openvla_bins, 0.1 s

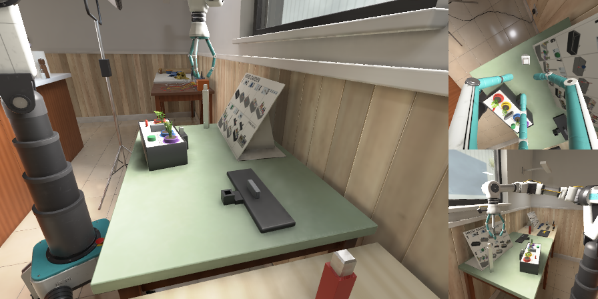R -106 -332 976, -1 91 40, 73 29 -62, 53, tips 0 -33 200, 29 17 200, -28 16 200. Base. Camera 362, 1 -91 -41

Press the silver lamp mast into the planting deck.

130 128 135 127 129 129 78 128 128 128 128 128 128 128 128 128 128 128 128
